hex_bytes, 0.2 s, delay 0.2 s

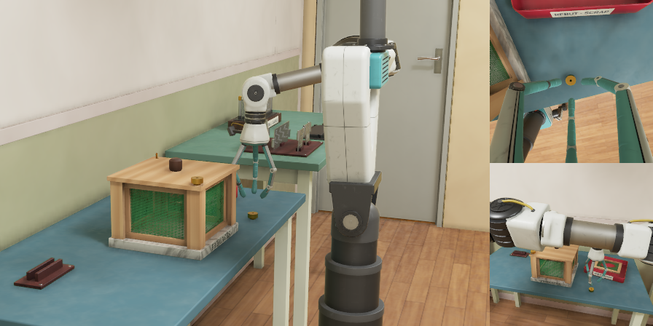R 33 569 2098, 0 100 0, 91 0 42, 47, tips 0 -30 199, 26 15 199, -26 15 199. Base. Camera 1407, 0 22 97, 100 -2 0

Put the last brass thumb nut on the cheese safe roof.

803807874800800800C648008437F97B77D17F384B7D27F2800800800
